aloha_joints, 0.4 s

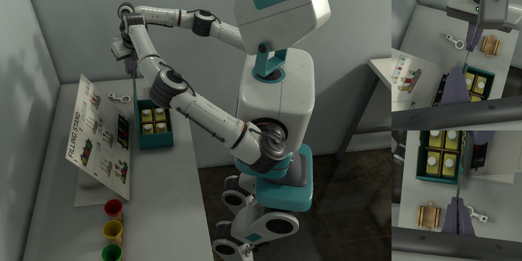R joints 96 24 -85 40 -78 100 -91, 609 -223 176, -8 23 -97, 94 34 1, 2. L joints 115 -7 -99 50 -69 73 14, 583 -127 274, 30 -28 -91, -69 -72 -1, 0. Torso joints 319. Base. Camera 101 872 1041, 15 -68 -71, -98 -22 0
[1.999, -0.122, -1.733, 0.881, -1.212, 1.273, 0.238, 0.00, 1.683, 0.414, -1.480, 0.696, -1.358, 1.740, -1.589, 0.02, 0.319, 0.000, 0.000, 0.000]

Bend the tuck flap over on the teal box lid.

[2.021, -0.091, -1.774, 1.144, -1.246, 1.171, 0.455, 0.00, 1.674, 0.408, -1.483, 0.690, -1.359, 1.734, -1.592, 0.00, 0.319, 0.000, 0.000, 0.000]
